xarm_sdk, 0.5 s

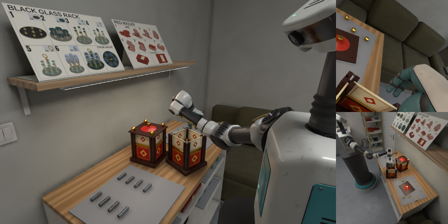R 372 -700 264, -2 -3 -100, -51 -86 3, 38, tips 15 20 125, 23 73 126, 6 73 125, -10 40 66, -21 39 59. Base. Camera 138 354 724, 34 -88 -33, -93 -36 0
arm.set_servo_cartesian([372.2, -700.0, 263.9, 178.1, 0.3, -30.7])
arm.set_gripper_position(339)
arm.move_thumb(14.6, 20.0, 124.7)
arm.move_index(23.4, 73.3, 125.6)
arm.move_middle(6.0, 73.3, 125.4)
arm.move_ring(-9.8, 40.2, 65.7)
arm.move_little(-21.3, 38.6, 59.1)
base.move(0.0, 0.0, 0.0)

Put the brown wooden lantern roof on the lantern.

arm.set_servo_cartesian([373.5, -697.5, 264.4, 178.2, 0.4, -30.8])
arm.set_gripper_position(342)
arm.move_thumb(14.7, 19.6, 124.7)
arm.move_index(23.4, 73.5, 125.6)
arm.move_middle(6.0, 73.5, 125.3)
arm.move_ring(-9.8, 40.1, 65.2)
arm.move_little(-20.6, 38.7, 58.7)
base.move(-0.5, -1.0, 0.1)
